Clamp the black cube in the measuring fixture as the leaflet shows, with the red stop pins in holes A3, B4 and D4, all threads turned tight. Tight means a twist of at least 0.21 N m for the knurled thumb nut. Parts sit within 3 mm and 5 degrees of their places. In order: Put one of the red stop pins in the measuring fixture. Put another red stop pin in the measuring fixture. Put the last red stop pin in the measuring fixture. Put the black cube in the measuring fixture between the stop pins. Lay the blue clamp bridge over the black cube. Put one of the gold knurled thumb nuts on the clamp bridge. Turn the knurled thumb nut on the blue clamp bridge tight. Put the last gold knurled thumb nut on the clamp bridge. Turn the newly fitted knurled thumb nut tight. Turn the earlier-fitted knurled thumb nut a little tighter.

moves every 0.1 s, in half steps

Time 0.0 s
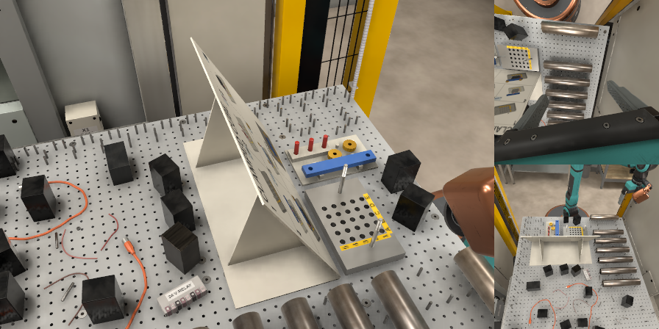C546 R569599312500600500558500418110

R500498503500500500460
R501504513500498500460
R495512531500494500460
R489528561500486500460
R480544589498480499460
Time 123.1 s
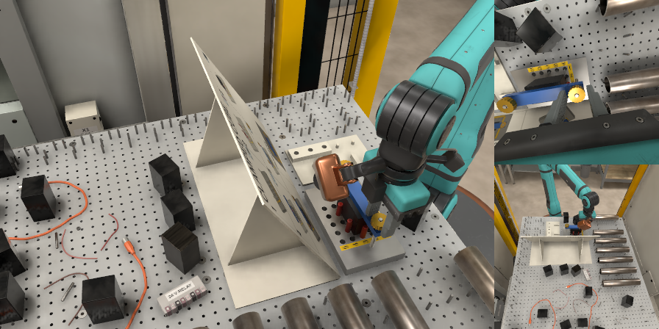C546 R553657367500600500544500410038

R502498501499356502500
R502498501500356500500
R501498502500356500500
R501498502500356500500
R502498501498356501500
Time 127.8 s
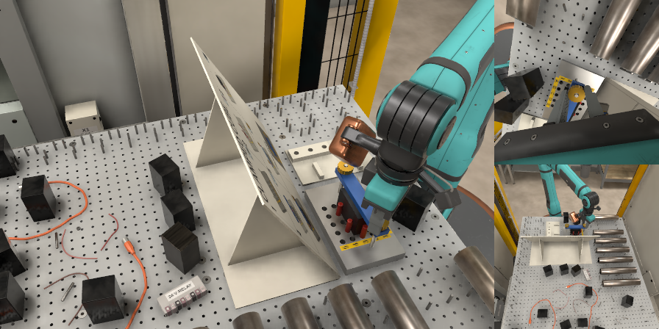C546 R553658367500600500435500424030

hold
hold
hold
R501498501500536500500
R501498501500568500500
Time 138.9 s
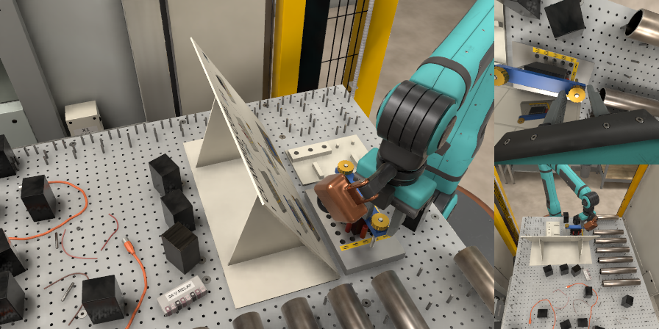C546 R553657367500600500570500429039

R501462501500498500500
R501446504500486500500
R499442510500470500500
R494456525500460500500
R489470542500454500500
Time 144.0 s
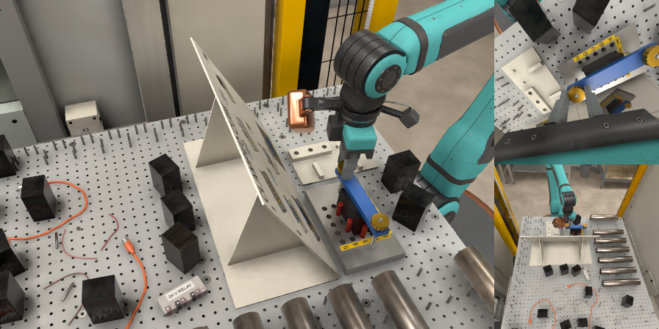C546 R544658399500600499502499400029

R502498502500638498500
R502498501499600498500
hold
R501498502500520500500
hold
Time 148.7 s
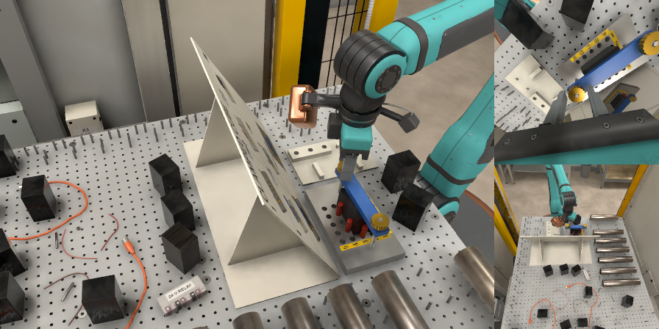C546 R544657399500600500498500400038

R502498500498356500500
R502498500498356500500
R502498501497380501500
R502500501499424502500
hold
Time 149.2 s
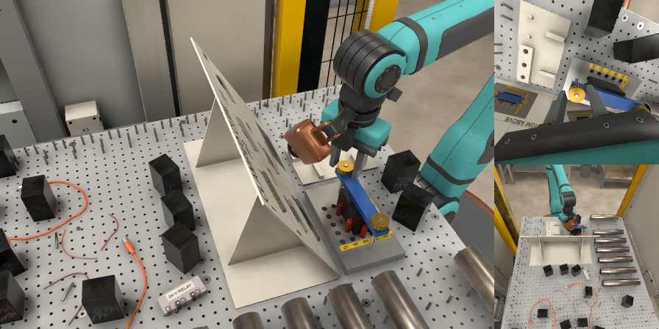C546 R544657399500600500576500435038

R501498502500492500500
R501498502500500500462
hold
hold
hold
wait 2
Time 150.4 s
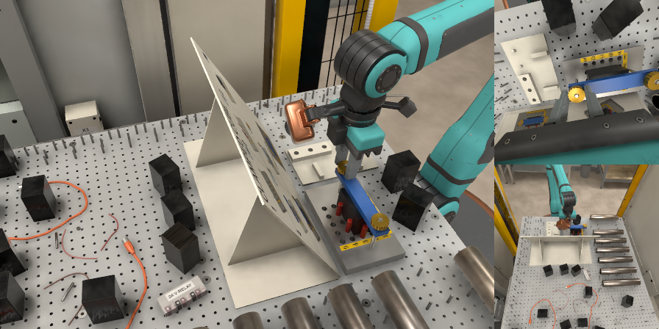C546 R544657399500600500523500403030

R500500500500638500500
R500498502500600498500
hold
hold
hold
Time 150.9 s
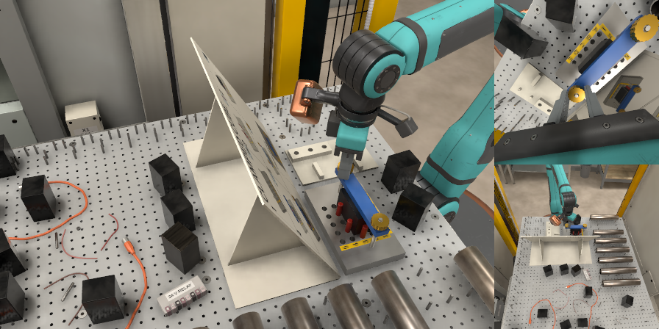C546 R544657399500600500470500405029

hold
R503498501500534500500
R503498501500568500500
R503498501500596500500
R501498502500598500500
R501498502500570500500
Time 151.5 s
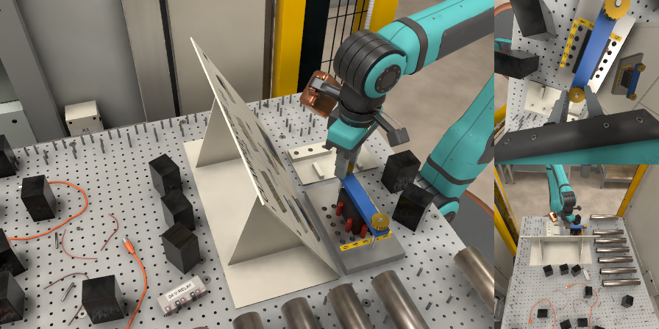C546 R544657399500600500432500426030

R501498501500540500500
hold
hold
hold
hold
R502498501500500500515
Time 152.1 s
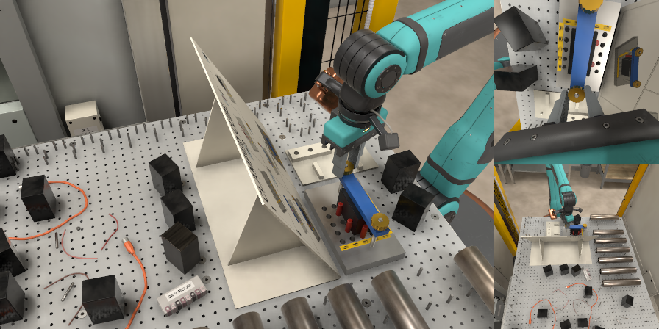C546 R544657399500600499421500439029

hold
hold
hold
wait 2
R500500500500500500460
R500500500500500500460
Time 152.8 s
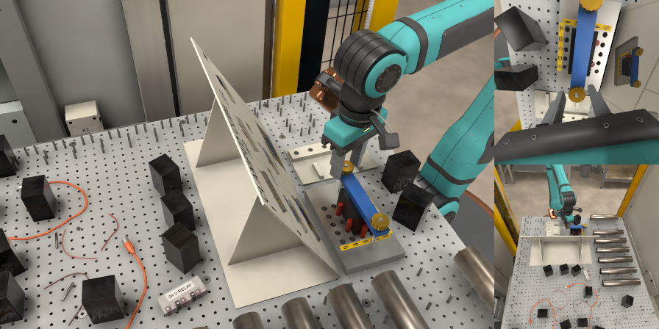C546 R544657399500600499421500439043

R500498500500500500468
hold
R502498501500524500500
R502498501500568500500
R502498501500610500500
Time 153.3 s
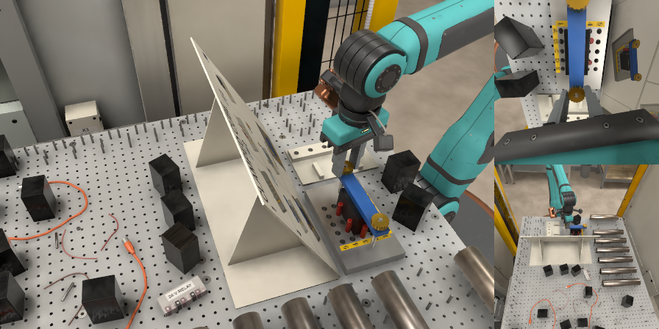C546 R544657399500600499410500456029

R502498501500632500500
R502500501500638500500
R500500500500640500500
R500500500500618498500
R500498500500574500500
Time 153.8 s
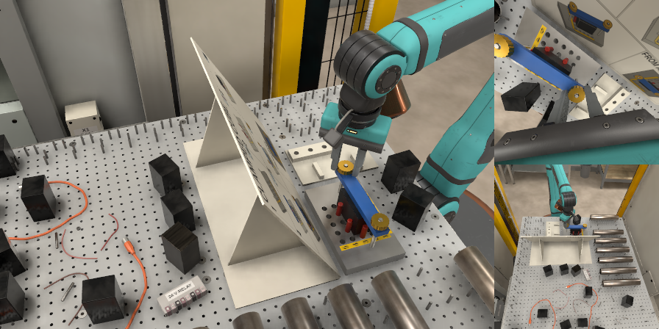C546 R544658399500600500411500546030

R501498502500534500500
R501498502
hold
hold
R501498502500500500515
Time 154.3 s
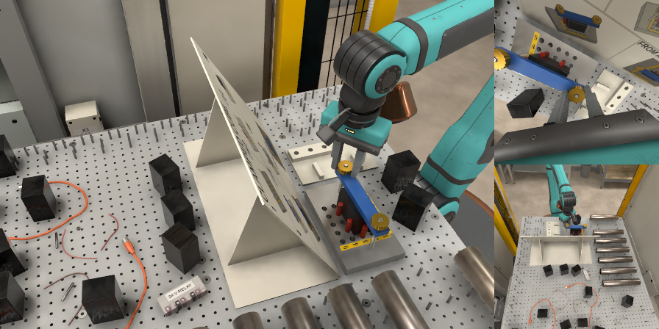C546 R544658399500600500416500554029

hold
hold
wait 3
R500480500
R504458502
R512424511
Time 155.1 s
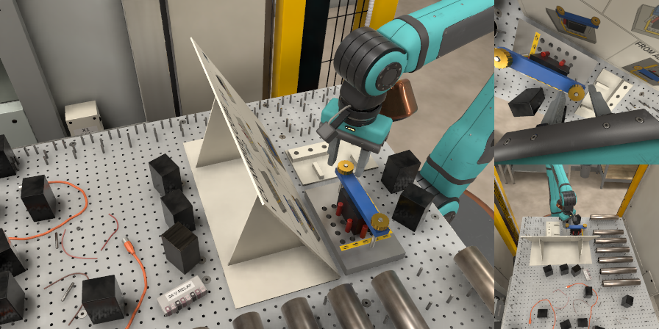C546 R544655399500600500416500554044

R527402523
R547398544
R564410559
R566434560
R554454548
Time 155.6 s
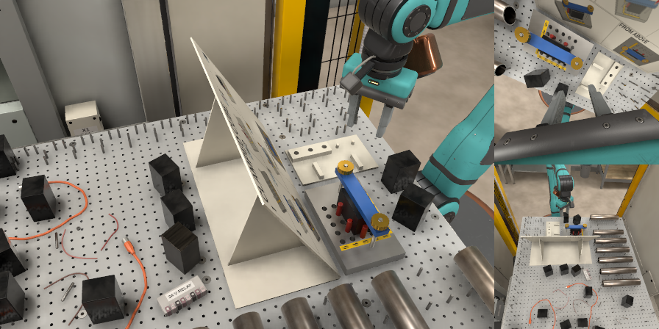C546 R553637407500600500416500554044

R532474527
hold
hold
R501500502
hold
hold
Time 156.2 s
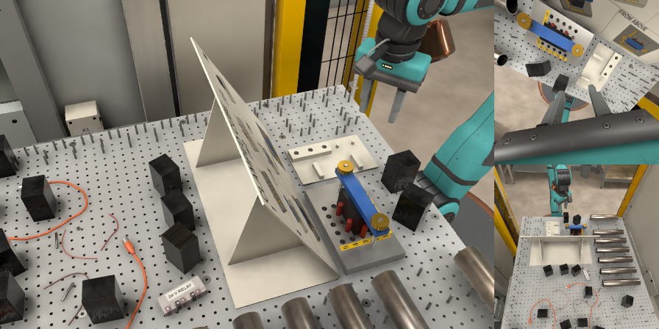C546 R557634411500600500416500554044

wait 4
R497500499
hold
hold
R500498500
hold
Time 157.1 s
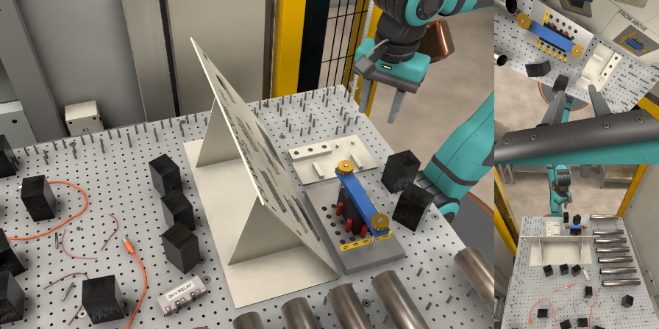C546 R557634411500600500416500554044

hold
hold
hold
hold
hold
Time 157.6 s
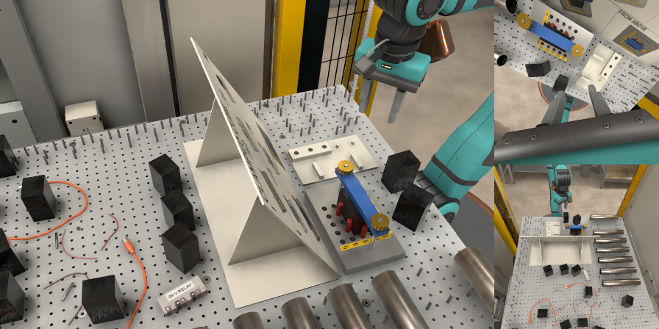C546 R557634410500600500416500554044

done
